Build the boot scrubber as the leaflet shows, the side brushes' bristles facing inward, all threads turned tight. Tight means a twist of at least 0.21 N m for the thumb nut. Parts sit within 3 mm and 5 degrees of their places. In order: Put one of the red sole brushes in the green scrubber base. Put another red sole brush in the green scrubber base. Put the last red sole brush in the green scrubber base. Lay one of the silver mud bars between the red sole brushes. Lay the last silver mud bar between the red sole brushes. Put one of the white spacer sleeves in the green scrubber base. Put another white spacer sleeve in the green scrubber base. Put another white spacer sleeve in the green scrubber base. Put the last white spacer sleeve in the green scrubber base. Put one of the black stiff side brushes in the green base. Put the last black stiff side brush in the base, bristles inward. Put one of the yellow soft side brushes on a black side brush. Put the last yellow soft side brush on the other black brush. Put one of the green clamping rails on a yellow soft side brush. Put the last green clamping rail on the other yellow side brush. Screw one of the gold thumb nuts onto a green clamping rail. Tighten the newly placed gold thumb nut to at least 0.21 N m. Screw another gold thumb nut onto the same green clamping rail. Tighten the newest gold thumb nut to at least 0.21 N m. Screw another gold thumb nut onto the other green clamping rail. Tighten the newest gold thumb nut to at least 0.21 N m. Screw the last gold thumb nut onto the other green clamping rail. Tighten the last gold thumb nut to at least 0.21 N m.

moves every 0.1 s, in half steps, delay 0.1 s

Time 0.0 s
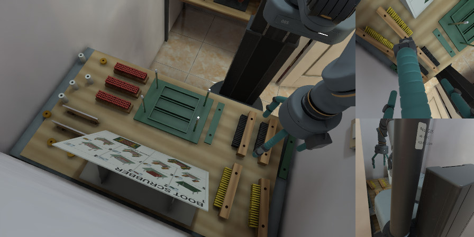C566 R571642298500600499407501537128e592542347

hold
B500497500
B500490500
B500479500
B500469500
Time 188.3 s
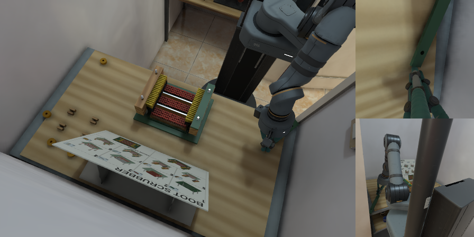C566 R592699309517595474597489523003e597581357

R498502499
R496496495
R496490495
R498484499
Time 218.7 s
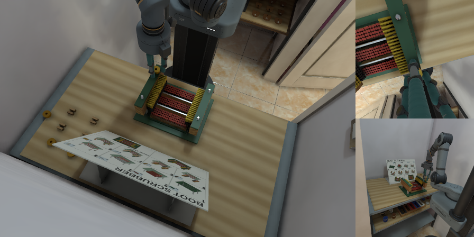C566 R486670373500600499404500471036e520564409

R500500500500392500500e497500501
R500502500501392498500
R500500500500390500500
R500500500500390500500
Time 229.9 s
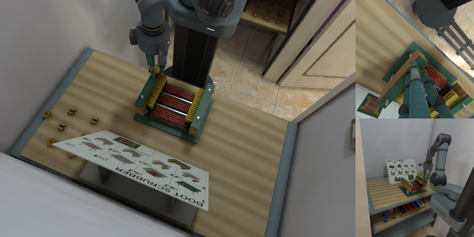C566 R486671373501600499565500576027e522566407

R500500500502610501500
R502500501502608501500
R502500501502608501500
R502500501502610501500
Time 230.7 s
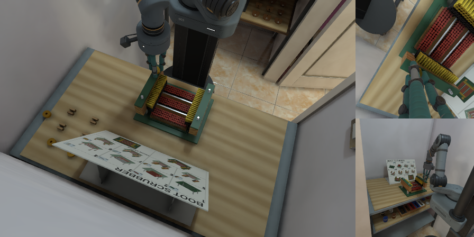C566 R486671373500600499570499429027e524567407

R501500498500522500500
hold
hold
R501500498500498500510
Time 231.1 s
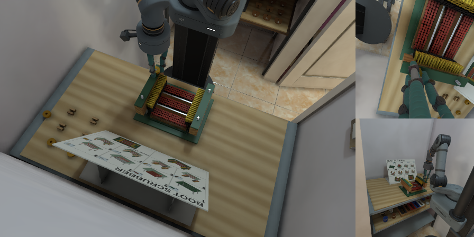C566 R486671373500600499563499422027e524567407

R501500498500498500509
hold
hold
R499500502500492500500
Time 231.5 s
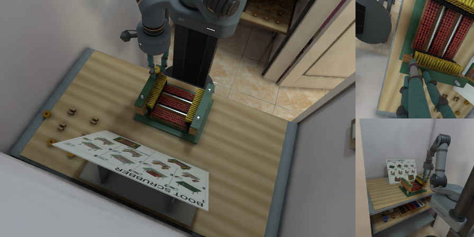C566 R487671373500600499563499423036e524567407

R500500500500458500500
R500500500500420500500e503504499
R500500500500402500500
R502500501500398500500
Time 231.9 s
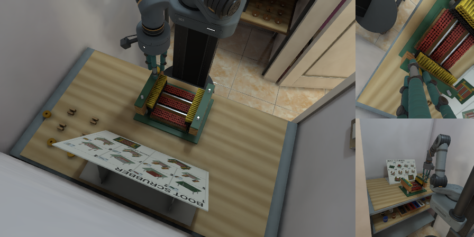C566 R487671373500600499593500464036e524567407

R498500499500398500500
R498500499500398500500
R500500500500398500500
R502500501498398499500
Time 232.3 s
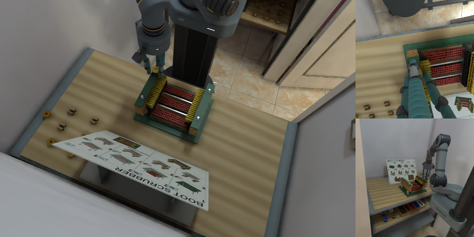C566 R487671373500600500592501540036e524566407

R500500500498398499500
R498500499500398500500
R500500500500400500500
R502500501501400498500
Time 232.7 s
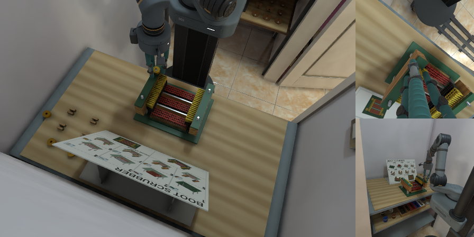C566 R487671373500600499537501593036e523566408

R499500502501398498500
R499500502500398500500
R500500500498398499500
R500500500498398499500
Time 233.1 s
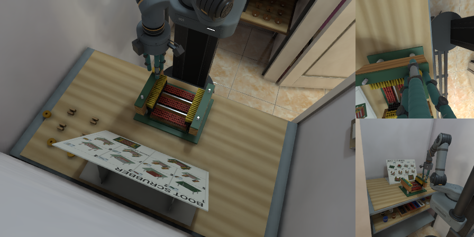C566 R487671373500600499452501588036e522565408

R498500499500398500500
R500500500500400500500
R502500501501400498500e499502497
R500500500501398498500
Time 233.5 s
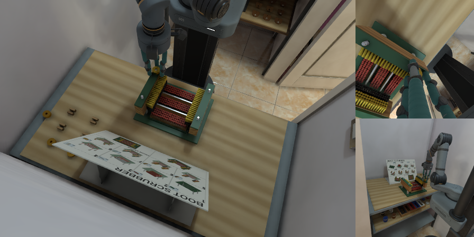C566 R487671373500600500405500530036e521565408

R501500498500398500500
R498500499500398500500
R499500502500398500500
R500500500500398500500
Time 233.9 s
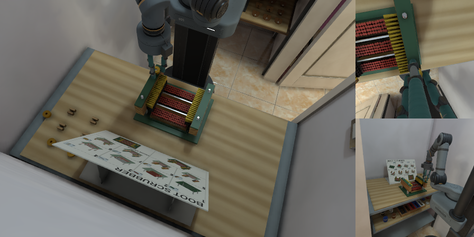C566 R486671373500600500407500463036e520564409

R500500500501400498500
R500500500501400498500
R500500500498398499500
R500500500498404499500
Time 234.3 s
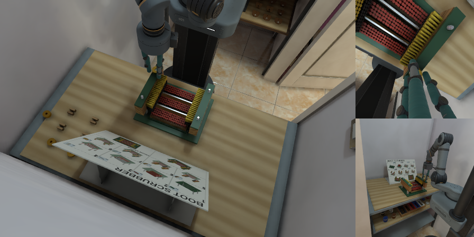C566 R487671373500600499469499405036e518563410

R500500500500442500500
hold
R500500500500498500500
R500500500500500500485
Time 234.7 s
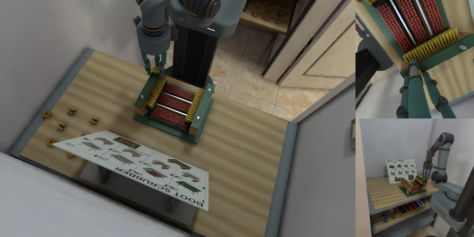C566 R487671373500600500485500401036e517563410

hold
hold
hold
hold
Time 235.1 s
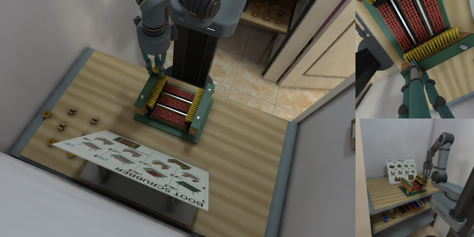C566 R487671373500600500485500401027e517563410

R499500497500500500493
R499500497500508500500
R499500497500546500500
R499500497500588500500
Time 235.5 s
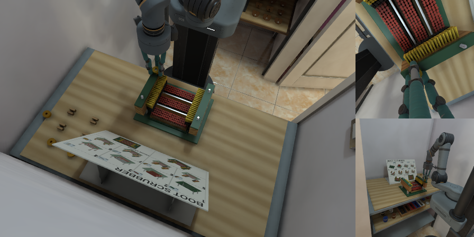C566 R487671373500600500471500404027e518563410

R499500497500608500500
R499500497500610500500
R499500497500610500500
R498500499499612502500
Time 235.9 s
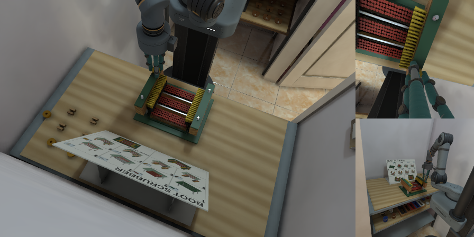C566 R487671373501600500410500456027e519564409

R498500499499612502500
R498500499502610501500
R498500499502610501500
R498500499500610500500
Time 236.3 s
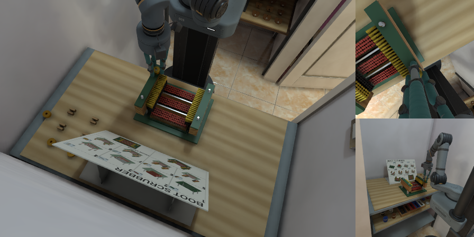C566 R487671373501600500408501538027e520564408

R500500500500608500500
R500500500502608501500
R500500500502610501500
R500500500502610501500
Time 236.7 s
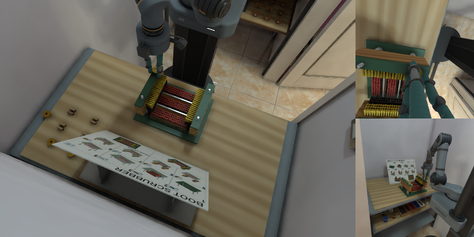C566 R487671373501600499466501594027e521565408

R500500500501608503500
R500500500502608501500
R500500500500610500500
R500500500500610500500
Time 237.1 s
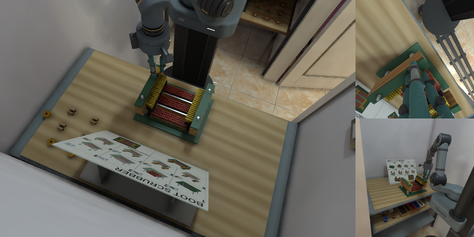C566 R486671373500600499547501588027e522566407

R502500501502610501500
R502500501502610501500
R502500501502608501500
R502500501502608501500
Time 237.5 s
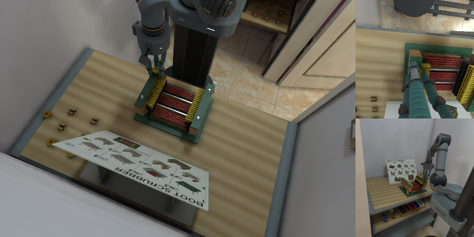C566 R486671373500600499597500525027e523566407

R502500501500610500500e507508500
R502500501500610500500
R503500499502608501500
R501500498502602501500
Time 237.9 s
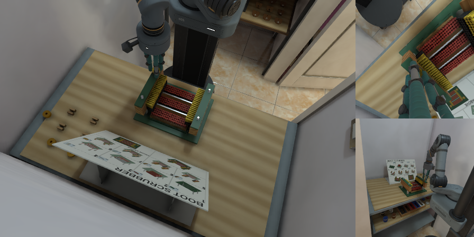C566 R486671373500600500578500437027e524567407

R501500498500564500500
hold
hold
R501500498500500500500
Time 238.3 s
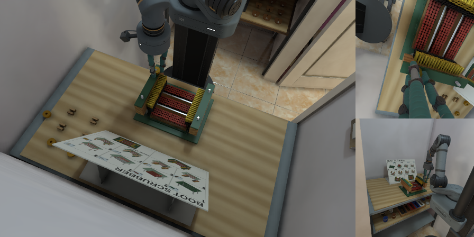C566 R486671373500600500564500423027e524567407

hold
hold
R501500498500500500510
R501500498500500500509
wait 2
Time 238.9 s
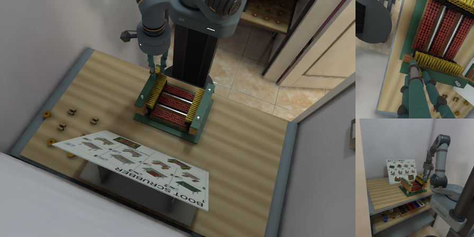C566 R487671373500600500564500423036e524567407

R500500500500492500500
R500500500500454500500
R500500500500414500500
R499500502500396500500
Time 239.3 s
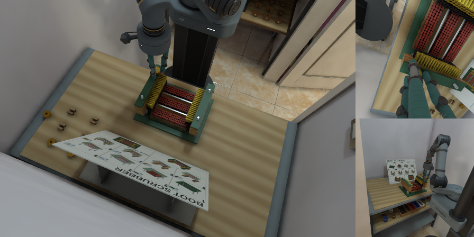C566 R487671373500600500581500441036e524567407

R500500500500394500500
R500500500500394500500
R500500500501394498500
R500500500501394498500
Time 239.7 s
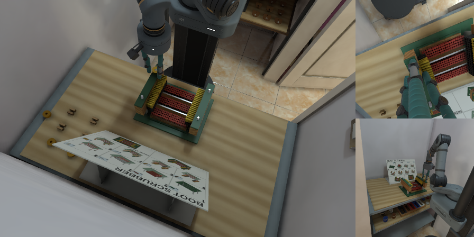C566 R487671373500600500596500528036e523566407

R498500499498394499500
R500500500498394499500
R502500501500394500500
R500500500500394500500e501502498
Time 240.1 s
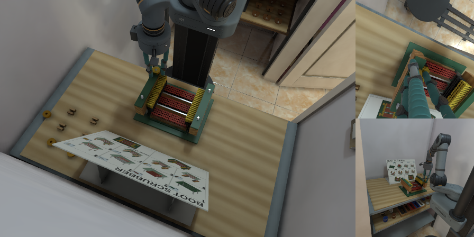C566 R487671373500600499555501584036e523565408

R499500502501394498500
R500500500501394498500
R498500499498392499500
R500500500498392499500
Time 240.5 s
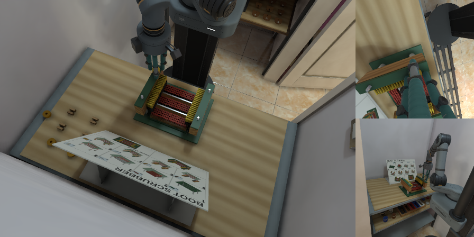C566 R487671373500600500477500597036e522565407

R502500501500394500500
R500500500500394500500
R498500499500394500500
R500500500501394498500
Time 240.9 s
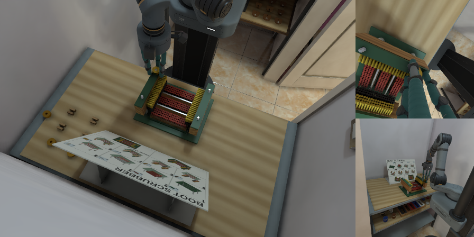C566 R487671373500600499413500549036e521565408

R502500501501394498500
R500500500500394500500
R500500500500394500500
R500500500500394500500
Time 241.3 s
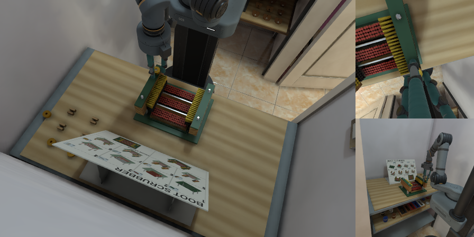C566 R487671373500600500404500471036e520564409

R498500499499394497500e497500501
R500500500501394498500
R500500500500402500500
R500500500500440500500
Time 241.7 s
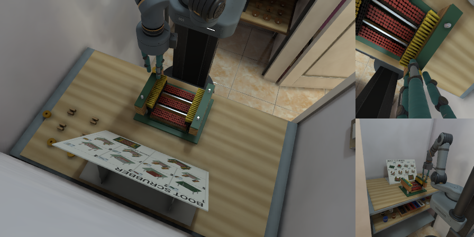C566 R487671373500600500455500411036e519564409

R497500501500480500500
R500500500
R500500500500500500485
R500500500
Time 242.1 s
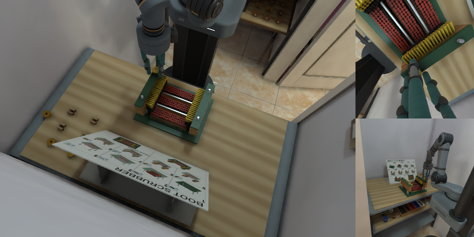C566 R487671373500600500472500404036e518564409

hold
hold
hold
hold
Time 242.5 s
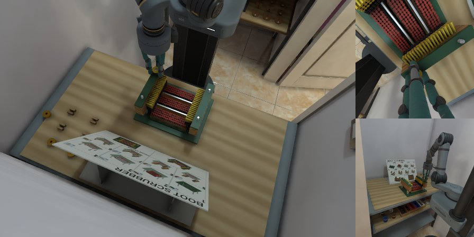C566 R487671373500600500472500404027e518564409

R498500499500508500493
R498500499500546500500
R500500500500588500500
R500500500500606500500
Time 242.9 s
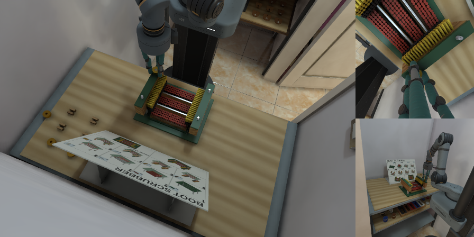C566 R487671373500600500441500420027e519564409

R500500500500608500500
R500500500500608500500
R500500500502608501500
R500500500502608501500
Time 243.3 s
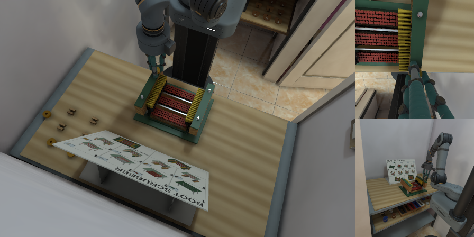C566 R487671373501600499402500479027e520564408

R500500500502608501500
R500500500500610500500
R500500500500608500500
R500500500502608501500
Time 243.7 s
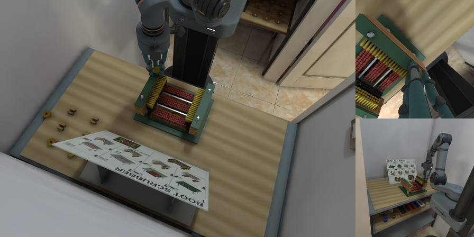C566 R486671373501600499419501558027e521565408

R502500501502608501500
R502500501500608500500
R502500501500610500500
R502500501500610500500
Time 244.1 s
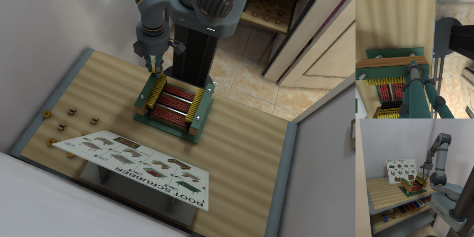C566 R486671373500600499488501599027e522565407

R501500498502610501500
R501500498502610501500
R501500498500612500500
R501500498500614500504
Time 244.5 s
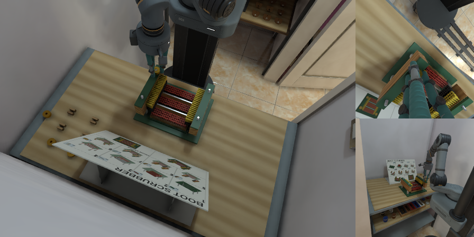C566 R487671373500600499571500570028e523566407

R499500497500612500500
R498500499499614502500
R498502503499616502490
R501502503500618500500
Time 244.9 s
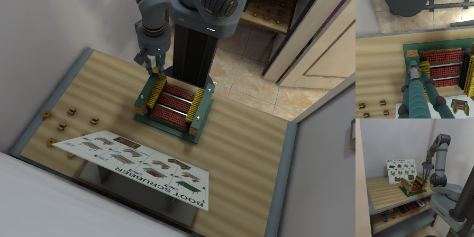C566 R486671373500600499600500507028e523567407

R503502499500610500492
R501502498500572500500
R497502498500530500500
hold
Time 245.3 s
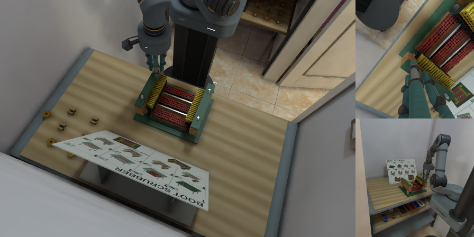C566 R487671373500600499586500449028e524567407

hold
hold
hold
R500500500500530500500
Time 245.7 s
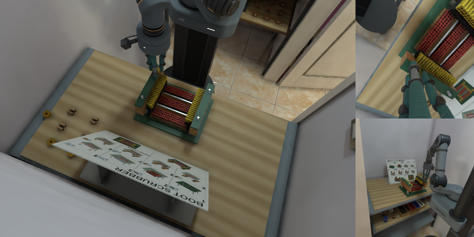C566 R486671373500600499585500447027e524567407

R500500500500556500500
R502500501500544500500
R502500501500520500500
hold
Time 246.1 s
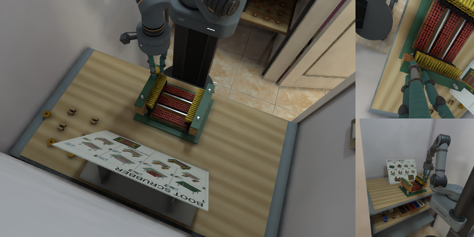C566 R486671373500600499568500427028e524567407

hold
R501500498500502500514
hold
hold
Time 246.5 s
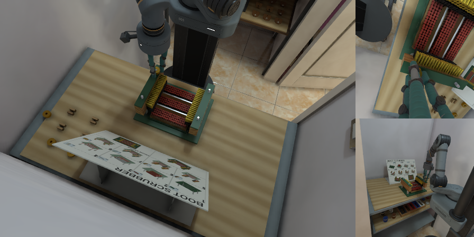C566 R486671373500600499567499426030e524567407

hold
hold
hold
R499502502500456500494
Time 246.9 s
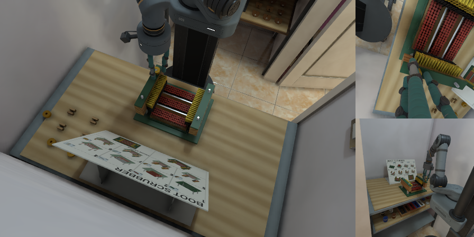C566 R487671373500600499567499425041e524567407

R500502500500412500500
R503502499501398498500e501504498
R500502500500404500500
R503502502500440500500
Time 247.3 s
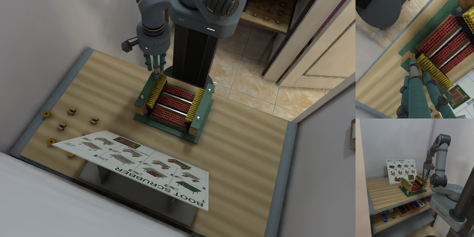C566 R486671373500600499597500477035e524567407

hold
hold
R497500501500500500485
hold
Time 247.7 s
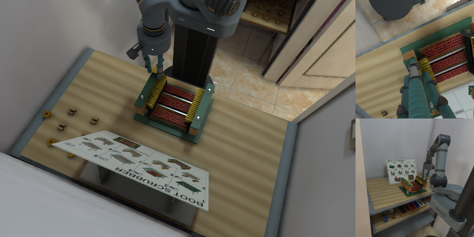C566 R487671373500600499600500495035e524567407

hold
hold
hold
hold
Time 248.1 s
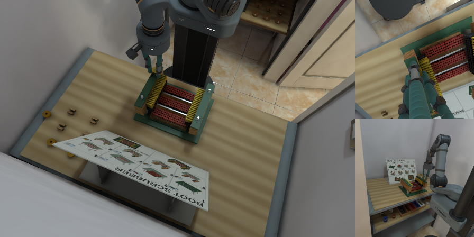C566 R486671373500600499600500495027e524567407

R501500498500508500504
R501500498500544500500
R503500499500584500500
R501500498500604500490
